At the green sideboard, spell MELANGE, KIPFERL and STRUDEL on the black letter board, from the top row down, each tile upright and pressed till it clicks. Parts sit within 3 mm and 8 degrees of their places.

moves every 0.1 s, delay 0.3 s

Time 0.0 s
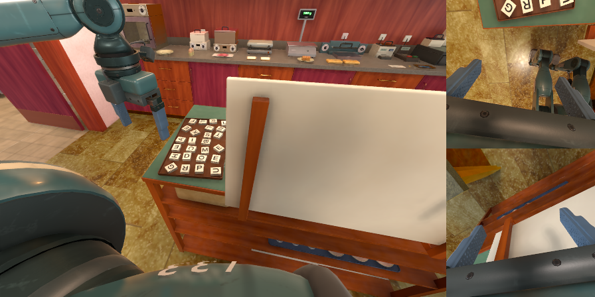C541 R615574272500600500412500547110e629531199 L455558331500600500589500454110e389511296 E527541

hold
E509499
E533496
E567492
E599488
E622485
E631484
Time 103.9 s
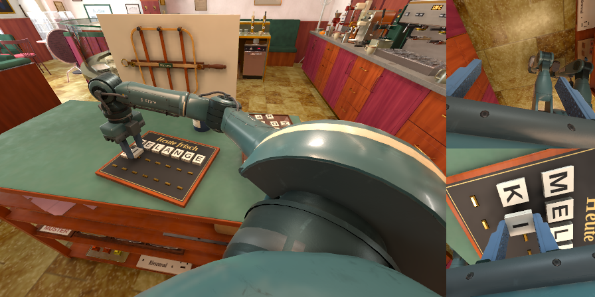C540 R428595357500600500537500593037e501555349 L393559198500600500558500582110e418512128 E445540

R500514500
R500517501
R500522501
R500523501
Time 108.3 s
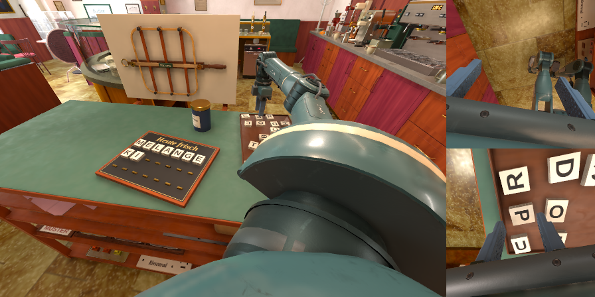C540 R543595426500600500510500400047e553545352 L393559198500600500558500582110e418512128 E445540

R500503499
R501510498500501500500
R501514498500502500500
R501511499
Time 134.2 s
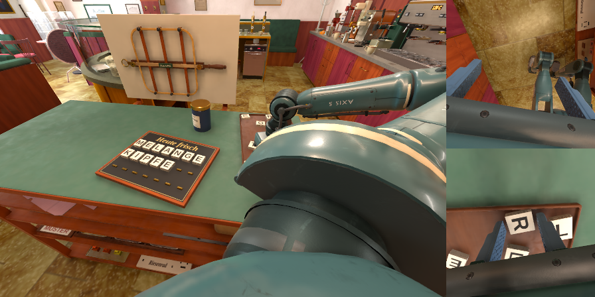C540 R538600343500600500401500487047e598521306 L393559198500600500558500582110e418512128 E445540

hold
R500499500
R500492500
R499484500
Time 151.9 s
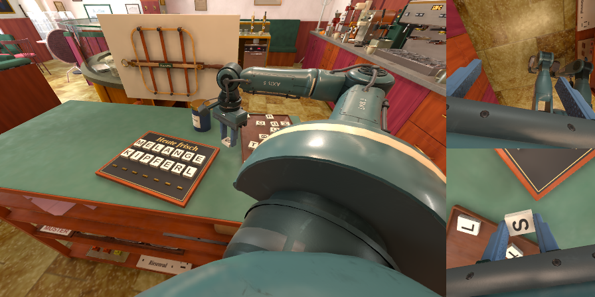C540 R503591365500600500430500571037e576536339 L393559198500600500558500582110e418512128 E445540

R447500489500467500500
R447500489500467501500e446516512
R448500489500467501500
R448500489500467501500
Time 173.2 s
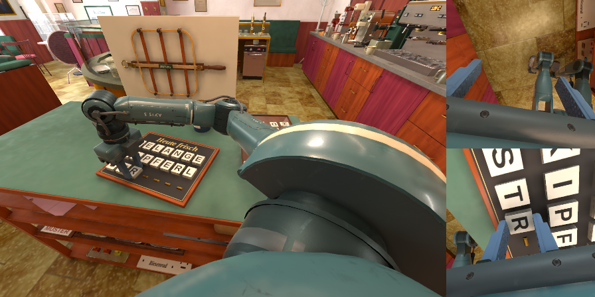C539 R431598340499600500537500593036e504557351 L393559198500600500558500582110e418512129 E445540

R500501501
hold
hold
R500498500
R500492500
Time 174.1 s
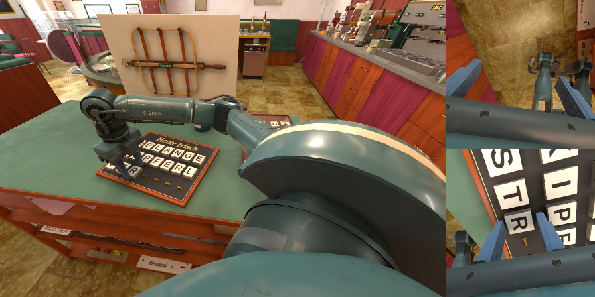C540 R432597339500600500537500593046e505556350 L393559198500600500558500582110e418512128 E445540

R537496526500511500500
R545497533499513500500
R549498538499515500500
R551500540500516499500
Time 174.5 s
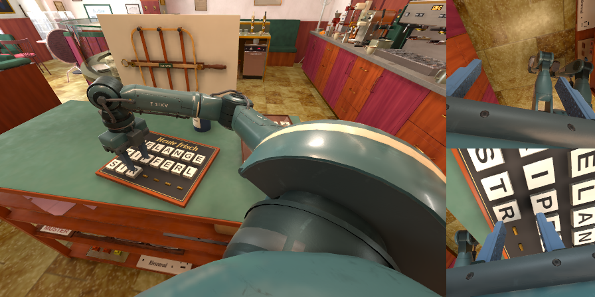C540 R438592344500600501543500591046e511554353 L393559198500600500558500582110e418512128 E445540

R550500540500515499500
R550500541500515500500
R549500543500515500500
R548500544500516500500
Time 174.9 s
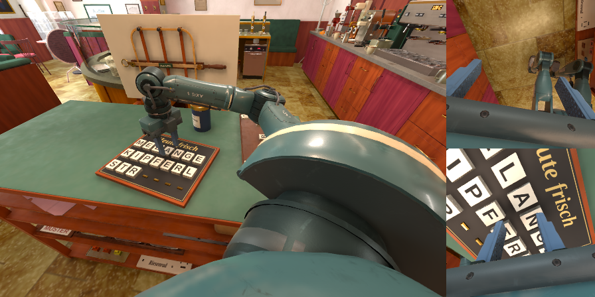C540 R459591359500600500561500579046e532552355 L393559198500600500558500582110e418512128 E445540

R547500544500515499500
R547500545501515499500
R546500545501515500500
R545500546500516500500
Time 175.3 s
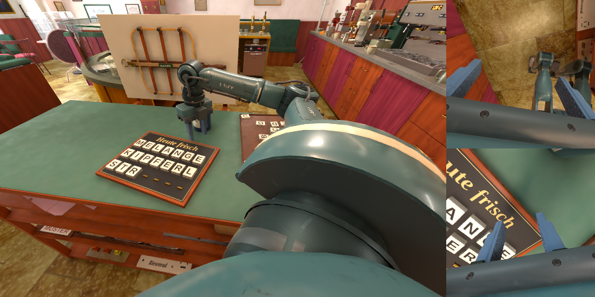C540 R481591378499600500578501563046e551548352 L393559198500600500558500582110e418512128 E445540

R544500547500516500500
R543501549501515500500
R542501549501515500500
R538502546501514499500
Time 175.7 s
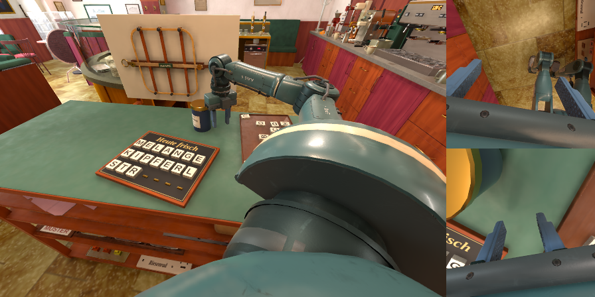C540 R501591397500600499590501543046e559546350 L393559198500600500558500582110e418512128 E445540

R533504542501512499500
R524508531501509500500
R515509520501506500500
R507506511501503499500
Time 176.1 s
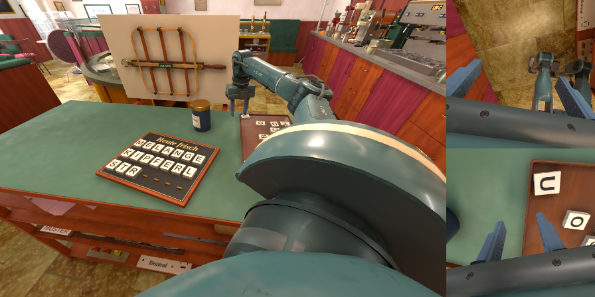C540 R518591415499600499597501523046e554546351 L393559198500600500558500582110e418512128 E445540

hold
hold
hold
R500507501
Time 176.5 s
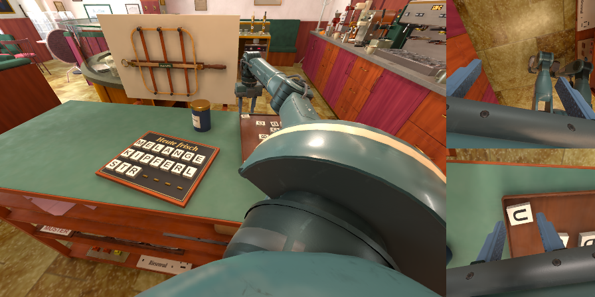C540 R528595427499600500599501511046e544546354 L393559198500600500558500582110e418512128 E445540

R500514501
R499513500
R499508500
R499505500
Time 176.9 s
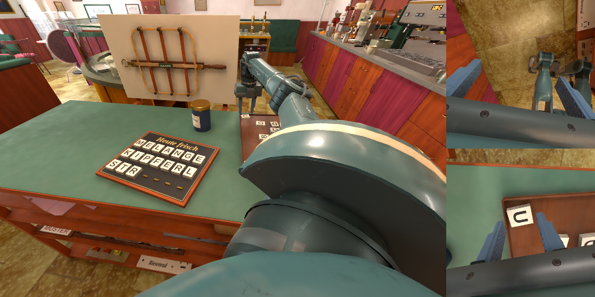C540 R528596427500600500599500511046e544547354 L393559198500600500558500582110e418512128 E445540

R499503500500500500481
R500501500
hold
hold
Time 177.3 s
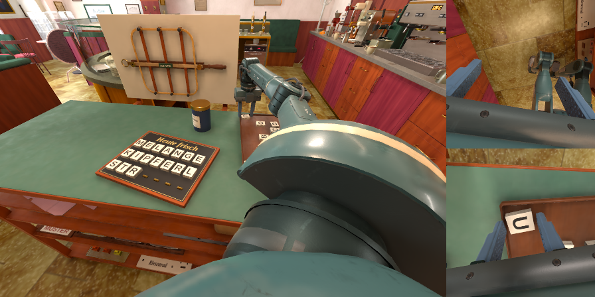C540 R528600428500600500599500511046e544548354 L393559198500600500558500582110e418512128 E445540

R500499500
R500492500
R499485499
R495483494500499500500
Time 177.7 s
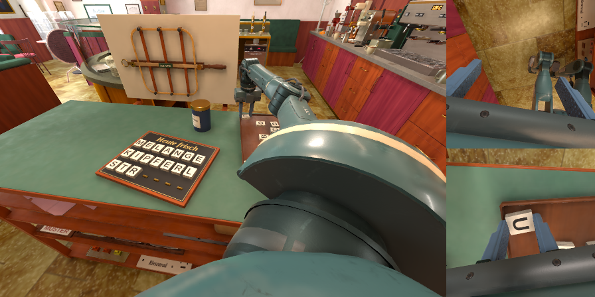C540 R528600427500600500599500511036e544548354 L393559198500600500558500582110e418512128 E445540

R489486488500496500500
R480490478500492500500
R471492468499489500500
R464494460499487500500
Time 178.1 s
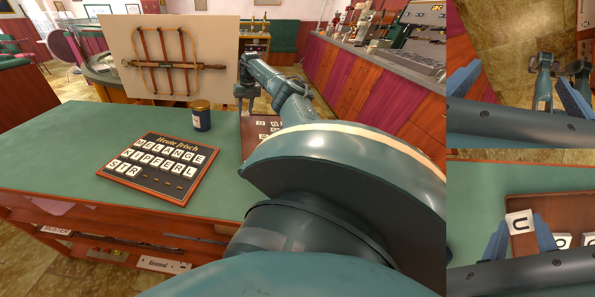C540 R527594426500600500599500512036e546547354 L393559198500600500558500582110e418512128 E445540

R459497455499486501500
R457499453499485501500
R457500453499484500500e503499499
R456500453499484500500e495500502
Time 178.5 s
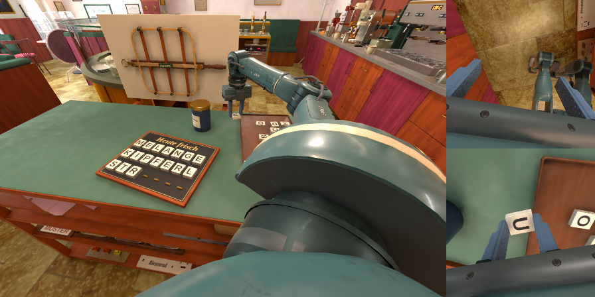C540 R513591412501600501596499529036e555547351 L393559198500600500558500582110e418512128 E445540

R456500454499485501500e489503504
R456500454499485501500e485505505
R457500454499484500500e480506506
R457500454500484500500
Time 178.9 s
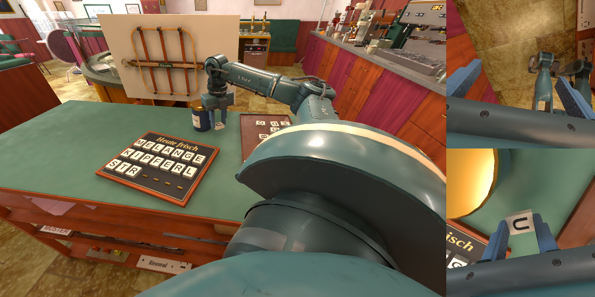C540 R494591391500600501586499551036e557546350 L393559198500600500558500582110e418512128 E445540

R457500454500485500500
R457500454500485500500
R457500454499484500500
R457500454499484500500
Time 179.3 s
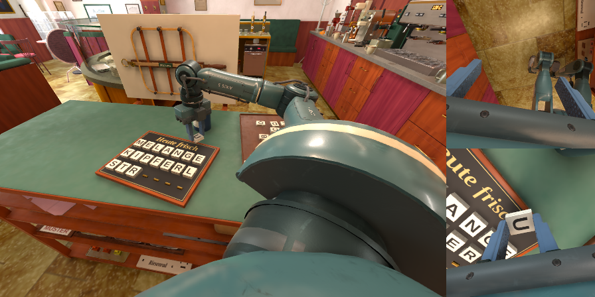C540 R475591371500600501572499570036e548549353 L393559198500600500558500582110e418511128 E445540

R458501455500485500500
R461501458500486501500e456504497
R465502462500487501500e463494497
R474504472500490500500e473494497
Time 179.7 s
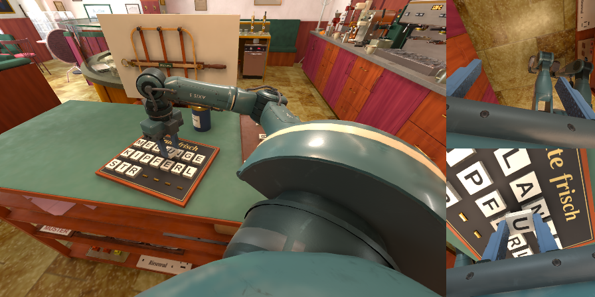C540 R456591351501600500553500585036e531553355 L393559198500600500558500582110e418511128 E445540

R483504482499494500500
R492503492
hold
R500500500
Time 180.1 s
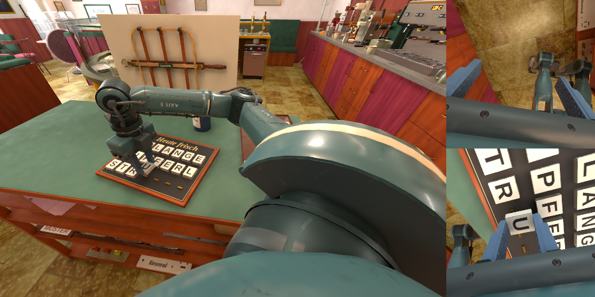C539 R442592337501600501538499592036e515553354 L393559198500600500558500582110e418512128 E445540

hold
R500501500
R500505500
R499510499500499500500
R499510500
R500508500
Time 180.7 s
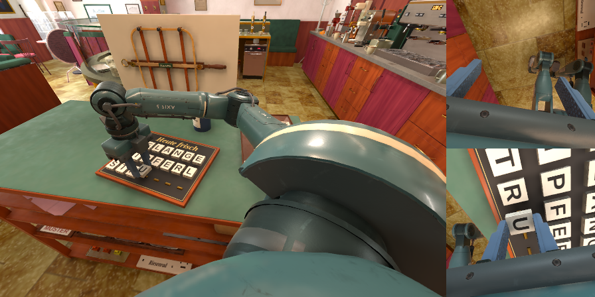C540 R441593336500600500537500593036e513553353 L393559198500600500558500582110e418512128 E445540

R500510500
R500514500
R500517500
R500521500
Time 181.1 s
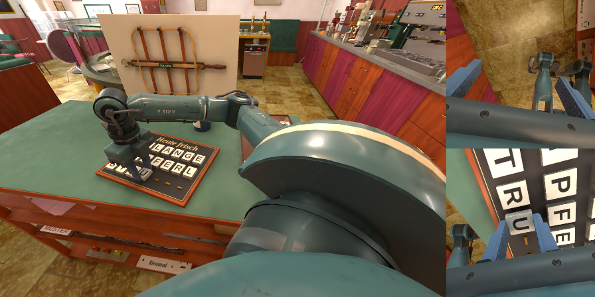C540 R441596335500600500536500593036e513555353 L393559198500600500558500582110e418512128 E445540

R500522500
hold
hold
R500511501
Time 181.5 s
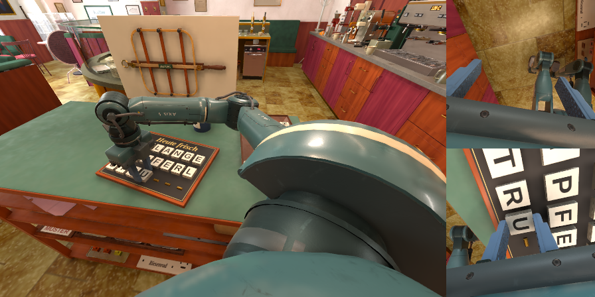C539 R440598336499600500536500593036e512556353 L393559198500600500558500582110e418512129 E445540

R500503501500500499510
R500501500
hold
hold
R500498500
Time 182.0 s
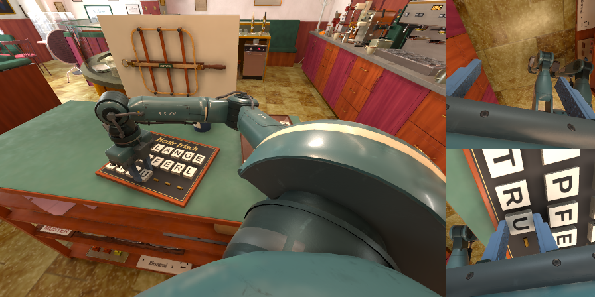C539 R441598335500600501537500593037e513555353 L393559198500600500558500582110e418512128 E445540

R500492500
R501485501500501500500
R506486504500504500500
R513491509500509500500
